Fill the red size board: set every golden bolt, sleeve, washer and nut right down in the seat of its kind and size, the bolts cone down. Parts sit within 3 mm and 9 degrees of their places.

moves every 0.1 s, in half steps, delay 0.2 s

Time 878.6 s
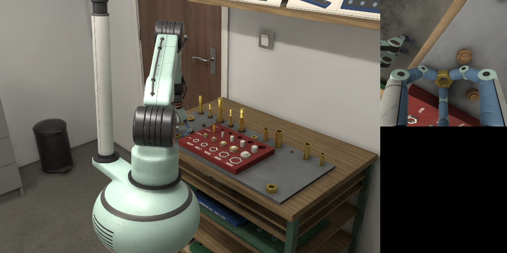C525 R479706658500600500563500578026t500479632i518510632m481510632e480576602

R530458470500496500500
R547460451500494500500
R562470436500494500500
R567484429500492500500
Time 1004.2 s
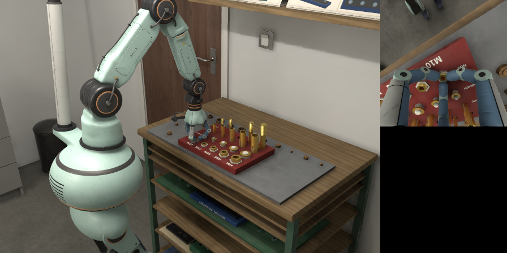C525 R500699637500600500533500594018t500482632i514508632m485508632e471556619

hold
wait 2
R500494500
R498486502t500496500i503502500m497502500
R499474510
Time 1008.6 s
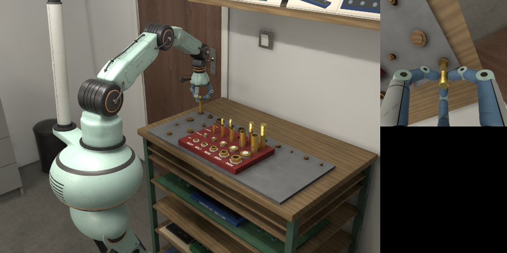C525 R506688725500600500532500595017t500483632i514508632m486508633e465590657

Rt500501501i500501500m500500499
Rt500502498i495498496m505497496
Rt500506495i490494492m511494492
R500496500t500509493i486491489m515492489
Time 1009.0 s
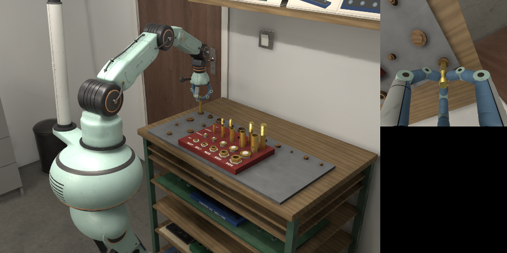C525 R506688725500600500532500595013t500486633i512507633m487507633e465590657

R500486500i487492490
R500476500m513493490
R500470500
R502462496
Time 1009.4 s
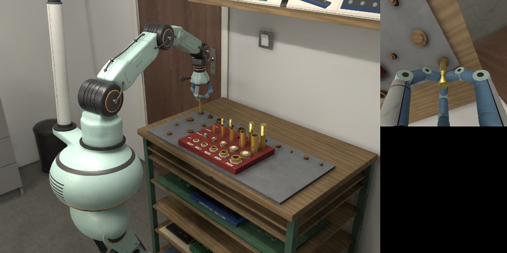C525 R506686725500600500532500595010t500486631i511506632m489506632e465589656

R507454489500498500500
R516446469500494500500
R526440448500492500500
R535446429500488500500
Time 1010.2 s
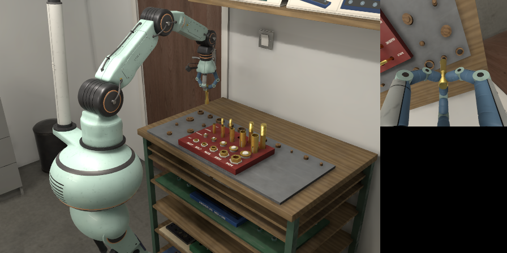C525 R518667702500600501519499598010t500486631i511506632m489506632e467571642

R548484408498484500500
R548486408500484500500
R548484408500482500500
R548484408498482500500
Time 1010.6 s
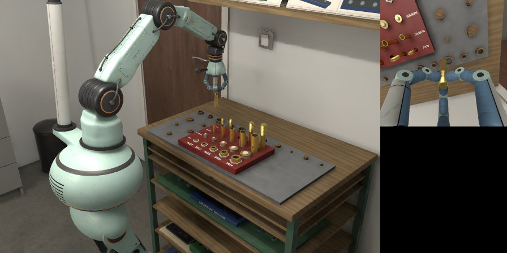C525 R527664685500600501508499600010t500486631i511506632m489506632e470563631

R548484408498484500500
R548490406498484500500
R548496406498484498500
R546508409498486498500
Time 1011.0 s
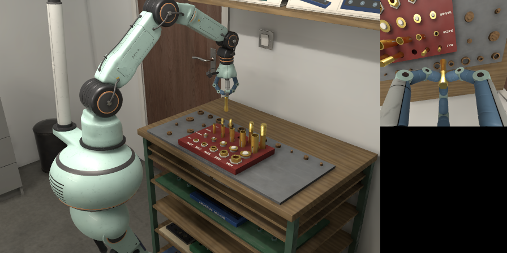C525 R537661665499600501495499600010t500486631i511506632m489506632e473559621

R544522415500486500500
R535542431500486500500
R527556450498490500500
R514560475498494498500
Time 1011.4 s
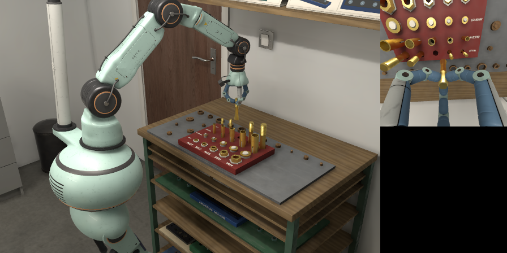C525 R546666647499600501485499599010t500486631i511506632m489506632e478560614

R505558492500496498500
R500542498
R498528498
R500516500
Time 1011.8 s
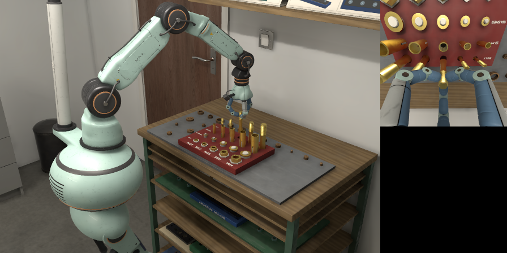C525 R548678643500600501481499598010t500486631i511506632m489506632e483565615

R500508502
R500502502
hold
hold
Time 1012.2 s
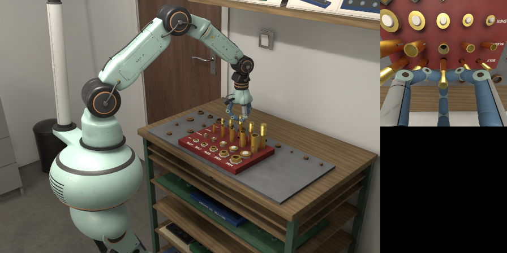C525 R548680644500600501481499598010t500486631i511506632m489506632e484566615

R500500500
R500502500
R498504502
R498506502
R498508500
R500510500
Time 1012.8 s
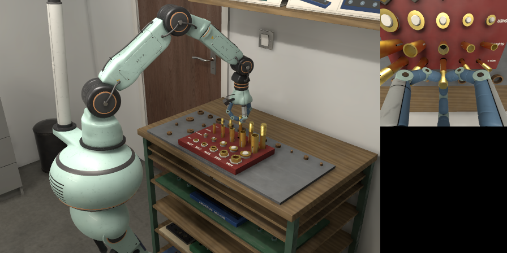C525 R548681644500600501481499598010t500486631i511506632m489506632e484566615

R500510500
R500508500
R500508500500498500500
R500508500
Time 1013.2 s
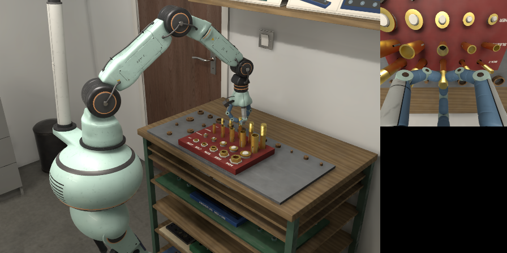C525 R548683644500600501481499598010t500486631i511506632m489506632e485567616

R500508500
R500508500
R500510500t500507495i489495493m510494493
Rt500503498i496498497m504498497
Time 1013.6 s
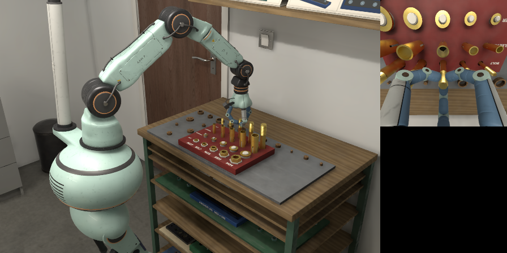C525 R548685644500600501480499598010t500486631i511506632m489506632e485568616

Rt500499500i501500500m499500500
Rt500497500i503501500m498501500
Rt500496500i504502500m497502500
hold
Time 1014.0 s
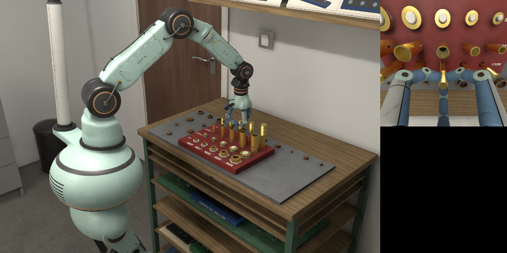C525 R548686644500600501480499598013t500485632i513507632m487507632e486569616

hold
Rm498501500
Ri501501500
R500498500t500499501
R500492500
R500480500i501501501
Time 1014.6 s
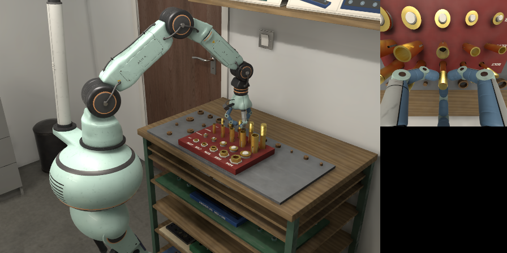C525 R548686644500600501480499598020t500482631i516508632m484509632e485569616

R500466500
R498454498t500490501i509505501m491505501
R491448491t500487501i511507500m488507500
R477450480t500488501
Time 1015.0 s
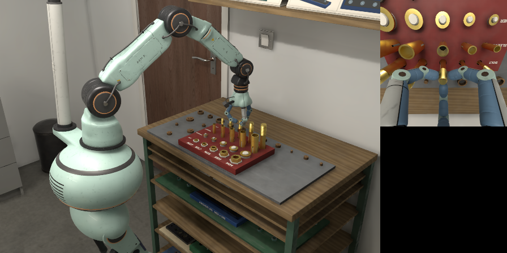C525 R548680644500600501480499598022t500481632i517509633m484509632e483565615

R455458461t500494500
R438466444
R429476435t500500499
R425482431
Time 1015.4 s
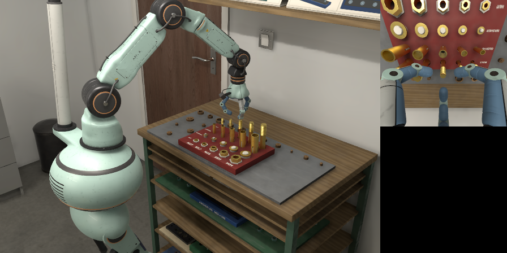C525 R539670636500600501480499598048t500468633i527516632m472516632e474555609

R423488431
R423492431
R425494433
R432496439
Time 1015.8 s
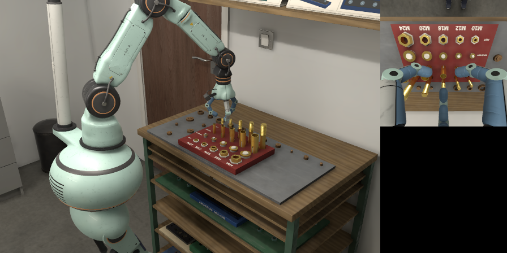C525 R524667623501600501480499598048t500468632i528516632m472516632e462544601

R442498448
R457500461
R472500474
R483500485
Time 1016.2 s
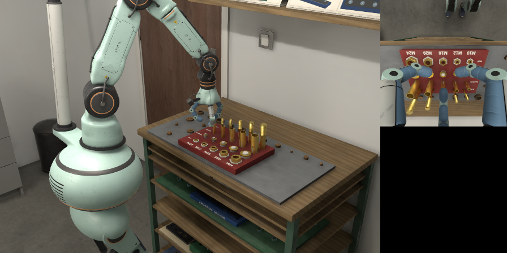C525 R510666611500600501480499598048t500468632i528516632m472516632e453539596

R491500493
R496500496
hold
hold
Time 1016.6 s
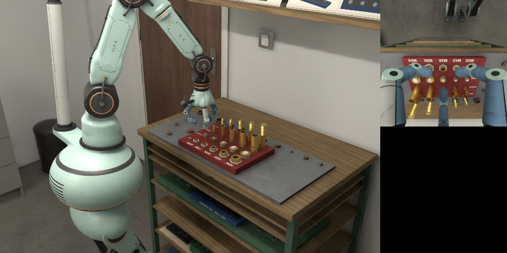C525 R507666608500600501480499598048t500468632i528516632m472516632e451538595

hold
hold
hold
hold
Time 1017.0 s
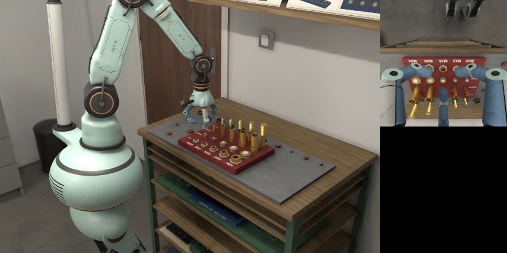C525 R507666608500600501480499598048t500468632i528516632m472516632e451538595

hold
hold
hold
hold
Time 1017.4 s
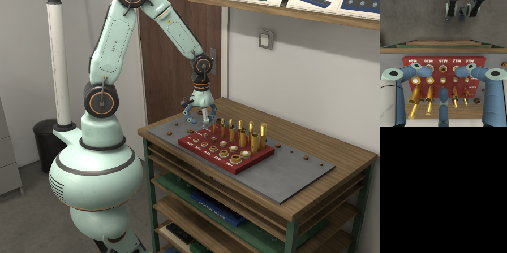C525 R507666608500600501480499598048t500468632i528516632m472516632e451538595

done
